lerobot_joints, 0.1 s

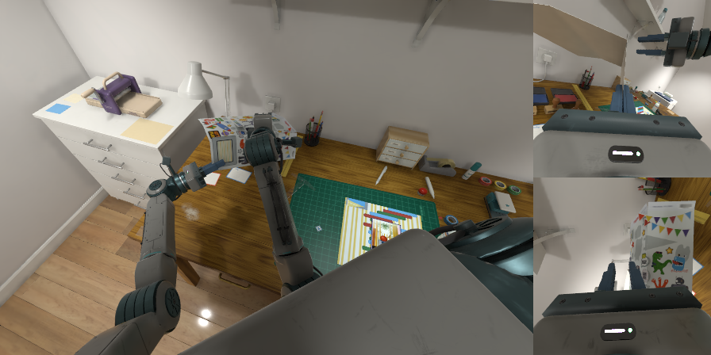R joints 15 -10 116 -36 -64 105, 655 -287 385, 82 -44 -36, -35 10 -93, 24. L joints 33 -14 50 89 -78 -78, 668 -125 272, 7 -99 15, -93 -1 36, 0. Torso joints 880. Head -26 50. Camera 124 -34 836, 57 -28 -77, -43 -90 0
{"right_j1.pos": 14.8, "right_j2.pos": -9.7, "right_j3.pos": 115.7, "right_j4.pos": -35.9, "right_j5.pos": -64.4, "right_j6.pos": 104.8, "right_grip.pos": 22, "left_j1.pos": 32.5, "left_j2.pos": -14.0, "left_j3.pos": 49.6, "left_j4.pos": 88.6, "left_j5.pos": -78.4, "left_j6.pos": -77.6, "left_grip.pos": 0, "t1.pos": 880.2, "pan.pos": -25.7, "tilt.pos": 50.3}

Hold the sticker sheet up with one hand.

{"right_j1.pos": 4.5, "right_j2.pos": -8.9, "right_j3.pos": 119.3, "right_j4.pos": -28.6, "right_j5.pos": -50.2, "right_j6.pos": 100.4, "right_grip.pos": 22, "left_j1.pos": 35.0, "left_j2.pos": -14.2, "left_j3.pos": 37.9, "left_j4.pos": 100.2, "left_j5.pos": -78.1, "left_j6.pos": -94.6, "left_grip.pos": 0, "t1.pos": 880.2, "pan.pos": -25.8, "tilt.pos": 50.3}
